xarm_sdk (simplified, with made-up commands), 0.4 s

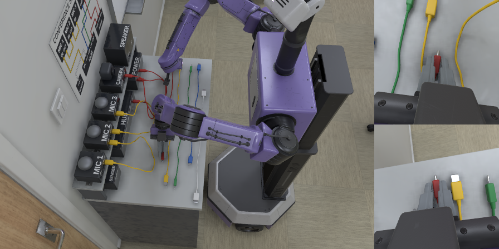R 453 -334 18, -1 -62 -79, -100 1 0, 11. L 459 143 18, 1 61 -79, 100 -1 0, 11. Base. Camera 308 730 1271, 4 -50 -86, -100 -6 -1
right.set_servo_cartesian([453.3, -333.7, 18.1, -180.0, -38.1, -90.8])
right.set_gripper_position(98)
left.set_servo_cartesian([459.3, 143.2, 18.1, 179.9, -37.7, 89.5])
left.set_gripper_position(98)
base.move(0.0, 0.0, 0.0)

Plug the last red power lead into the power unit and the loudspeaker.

right.set_servo_cartesian([453.5, -331.2, 48.7, -179.0, -37.3, -88.8])
right.set_gripper_position(0)
left.set_servo_cartesian([459.9, 125.5, 50.9, 177.8, -36.2, 88.6])
left.set_gripper_position(0)
base.move(0.1, 0.0, 0.0)
